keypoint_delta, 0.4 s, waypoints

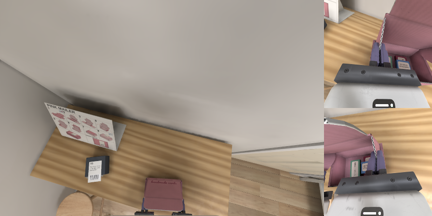R 101 843 -205, 7 45 89, 100 1 -9, 2. L -89 855 -200, 2 17 99, 100 -2 -2, 2. Base. Head 0 69. Camera 977, 0 93 36, 100 0 0

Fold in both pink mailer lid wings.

R503512494501488504492488506 L497512497499486502508486503 B500500500 E499500
